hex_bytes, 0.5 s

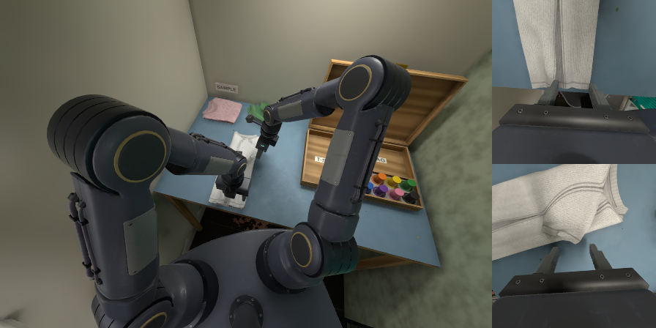R 67 650 492, -15 99 5, 40 1 92, 61. L -41 646 276, 0 100 0, 96 0 -27, 59. Base. Head -15 57. Camera 705, 0 84 54, 100 0 0

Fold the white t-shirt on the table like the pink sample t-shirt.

8167F8819818810670731800800800800800800775800800800800800
